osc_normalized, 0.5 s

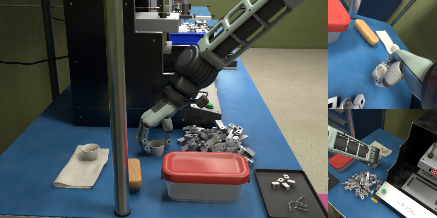R 786 -130 20, 0 0 -100, 93 37 0, 30, tips 13 15 105, 17 58 105, 3 58 106, -10 51 102, -23 52 92. Camera 721 669 434, 5 -93 -37, -100 -6 0

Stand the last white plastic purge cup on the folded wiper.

[0.011, 0.010, 0.124, 0.000, 0.000, 0.000, 0.68, 0.000, 0.000, 0.000, 0.000, 0.000, 0.000, 0.000, 0.000, 0.000, 0.000, 0.000, 0.000, 0.000, 0.000, 0.000]
